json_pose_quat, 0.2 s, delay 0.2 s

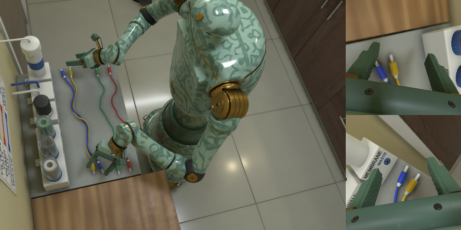R 528 -248 80, 78 -37 -51, -60 -68 -43, 70. L 520 261 80, 60 32 -73, 78 -43 46, 70. Base. Camera 565 698 1511, -25 -37 -89, -95 27 15
{"right": {"position": [0.528, -0.248, 0.080], "rotation": [0.021, -0.770, 0.400, -0.497], "gripper": 0.070}, "left": {"position": [0.520, 0.261, 0.080], "rotation": [0.046, 0.762, 0.533, 0.364], "gripper": 0.070}, "base": [0.000, 0.000, 0.000]}

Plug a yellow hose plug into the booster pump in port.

{"right": {"position": [0.560, -0.228, 0.064], "rotation": [-0.172, -0.766, 0.478, -0.394]}, "left": {"position": [0.511, 0.216, 0.058], "rotation": [-0.187, 0.741, 0.557, 0.325]}}
